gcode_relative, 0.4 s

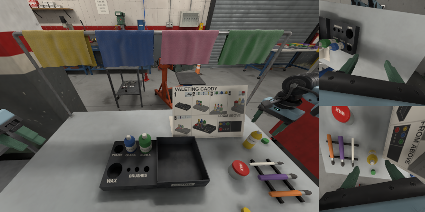R 493 -498 968, -1 0 -100, 94 34 -1, 74. L 417 410 1023, 1 -36 -93, 0 93 -36, 75. Base. Camera 195 -5 1336, 79 -4 -62, -5 -100 0

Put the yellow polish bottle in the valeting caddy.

T1 G91 G1 X1.6 Y-1.3 Z-16.7 A0.0 B0.0 C0.0 S64.9
